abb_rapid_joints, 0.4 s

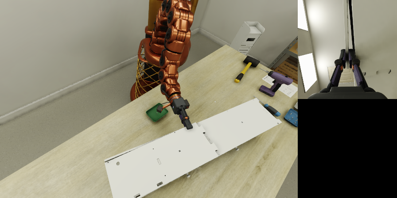R joints -1 14 -8 31 -10 -26 -72, 770 143 920, 93 36 0, -3 8 -100, 7. Torso joints 470. Camera 1049 -35 1475, -59 -1 -81, -10 99 6
MoveAbsJ [-1.3,14.0,-7.6,30.6,-9.6,-25.9,-71.9], vmax, fine, tool0;
g_MoveTo 6.8;
Set_torso [469.7];

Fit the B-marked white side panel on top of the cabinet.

MoveAbsJ [-1.4,14.1,-7.7,30.6,-9.1,-26.1,-72.4], vmax, fine, tool0;
g_MoveTo 22.2;
